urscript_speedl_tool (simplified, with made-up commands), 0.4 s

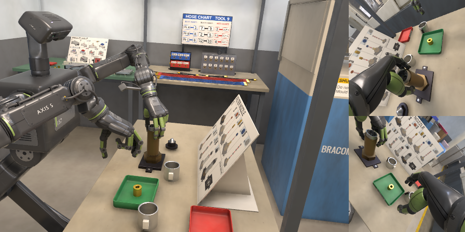R -137 395 729, 0 100 0, 96 0 29, 69, tips 15 5 124, 24 88 125, 7 89 125, -10 40 66, -21 39 60. L -58 441 991, 0 100 0, -57 0 82, 53, tips 15 -13 124, 24 -81 125, 6 -81 125, -10 -40 66, -22 -39 59. Base. Camera 572, 2 35 94, 100 -6 0

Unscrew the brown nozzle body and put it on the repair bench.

right: speedl(in_tool([0.000, 0.000, 0.000, 0.00, 0.00, 0.00]), a=5)
right: rq_move(73)
right: set_thumb([0.000, 0.000, 0.000])
right: set_index([0.000, 0.000, 0.000])
right: set_middle([0.000, 0.000, 0.000])
right: set_ring([0.000, 0.000, 0.000])
right: set_little([0.000, 0.000, 0.000])
left: speedl(in_tool([0.000, -0.001, -0.002, 0.00, 0.00, 1.52]), a=5)
left: rq_move(115)
left: set_thumb([0.000, 0.000, 0.000])
left: set_index([0.000, 0.000, 0.000])
left: set_middle([0.000, 0.000, 0.000])
left: set_ring([0.000, 0.000, 0.000])
left: set_little([0.000, 0.000, 0.000])
set_base([0.000, 0.000, 0.000])
